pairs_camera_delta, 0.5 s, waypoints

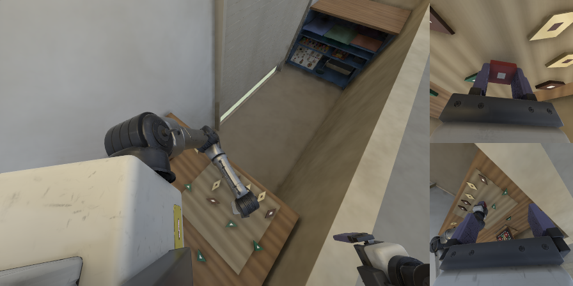R 328 280 331, 0 47 88, 16 87 -46, 94. L 126 322 716, 0 47 88, 98 -16 8, 43. Base. Camera 1668, 0 -47 -88

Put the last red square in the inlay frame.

R: position x=+0 y=+0 z=+0 | L: position x=-139 y=-120 z=+64 rotation rx=+0.1 ry=+7.6 rz=+14.4 grip=-10 | base forward=+0 left=+0 turn_left=+0.0
